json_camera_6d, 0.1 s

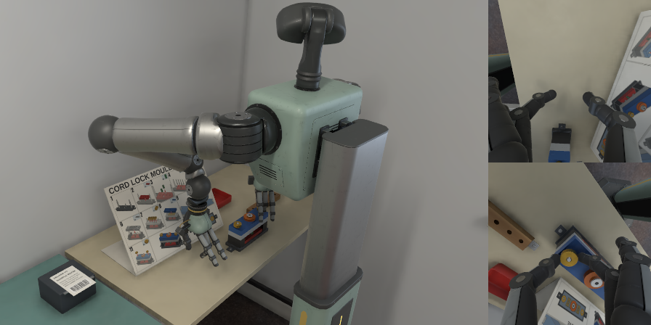R 62 166 1757, -7 90 44, 24 44 -86, 25, tips 0 -23 145, 23 78 145, 0 20 147, -23 87 141. L -156 281 1508, -8 90 44, -80 -32 51, 42, tips 0 30 145, 23 -102 129, 0 -29 147, -23 -100 131. Base. Camera 1018, 8 -90 -44
{"right": {"position": [0.062, 0.166, 1.757], "rotation": [0.968, -0.042, 0.247, 0.240, 0.442, -0.865], "gripper": 0.025, "thumb": [0.000, -0.023, 0.145], "index": [0.023, 0.078, 0.145], "middle": [0.000, 0.020, 0.147], "ring": [-0.023, 0.087, 0.141]}, "left": {"position": [-0.156, 0.281, 1.508], "rotation": [-0.596, 0.307, -0.742, -0.799, -0.318, 0.510], "gripper": 0.042, "thumb": [0.000, 0.030, 0.145], "index": [0.023, -0.102, 0.129], "middle": [0.000, -0.029, 0.147], "ring": [-0.023, -0.100, 0.131]}, "base": [0.000, 0.000, 0.000]}

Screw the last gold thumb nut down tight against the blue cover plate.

{"right": {"position": [0.063, 0.166, 1.757], "rotation": [0.754, -0.239, 0.612, 0.653, 0.375, -0.658], "gripper": 0.025, "thumb": [0.000, -0.023, 0.144], "index": [0.023, 0.078, 0.145], "middle": [0.000, 0.021, 0.147], "ring": [-0.023, 0.088, 0.141]}, "left": {"position": [-0.156, 0.281, 1.509], "rotation": [-0.596, 0.307, -0.742, -0.799, -0.318, 0.510], "gripper": 0.042, "thumb": [0.000, 0.031, 0.145], "index": [0.023, -0.102, 0.130], "middle": [0.000, -0.029, 0.147], "ring": [-0.023, -0.103, 0.128]}, "base": [0.000, 0.000, 0.000]}
